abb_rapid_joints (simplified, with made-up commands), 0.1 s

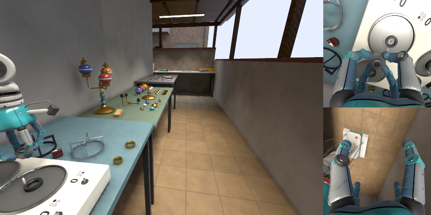R joints 94 103 -82 134 -70 85 -11, 305 -369 346, 1 1 -100, -49 -87 -1, 126, tips 0 -73 123, 72 0 123, 0 72 123, -72 0 123. L joints 50 80 -65 104 -95 73 -70, 412 428 144, -1 0 -100, -26 -97 1, 29, tips 0 21 122, 22 0 121, 0 -21 122, -21 0 121. Torso joints 536. Base. Head 10 19. Camera 170 16 373, 93 17 -32, 18 -98 0
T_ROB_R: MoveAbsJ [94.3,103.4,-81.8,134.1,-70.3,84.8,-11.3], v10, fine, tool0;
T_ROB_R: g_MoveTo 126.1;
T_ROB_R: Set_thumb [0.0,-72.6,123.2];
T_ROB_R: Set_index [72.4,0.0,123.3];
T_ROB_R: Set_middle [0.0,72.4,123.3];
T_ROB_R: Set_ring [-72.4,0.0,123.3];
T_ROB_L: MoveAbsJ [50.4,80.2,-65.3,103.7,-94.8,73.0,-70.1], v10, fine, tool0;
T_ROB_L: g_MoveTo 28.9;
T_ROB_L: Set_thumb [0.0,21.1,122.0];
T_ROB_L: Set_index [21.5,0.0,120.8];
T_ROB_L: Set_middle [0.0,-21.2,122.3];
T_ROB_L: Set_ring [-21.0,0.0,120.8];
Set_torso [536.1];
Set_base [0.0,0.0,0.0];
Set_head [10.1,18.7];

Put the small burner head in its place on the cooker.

T_ROB_R: MoveAbsJ [94.3,103.7,-81.7,134.1,-70.2,85.0,-11.6], v60, fine, tool0;
T_ROB_L: MoveAbsJ [50.2,80.6,-65.2,104.4,-95.2,72.6,-69.7], v80, fine, tool0;
T_ROB_L: g_MoveTo 14.4;
T_ROB_L: Set_thumb [0.0,-10.6,99.1];
T_ROB_L: Set_index [-17.4,0.0,90.8];
T_ROB_L: Set_middle [0.0,22.0,84.7];
T_ROB_L: Set_ring [17.1,0.0,91.8];
Set_base [0.5,-1.3,1.3];
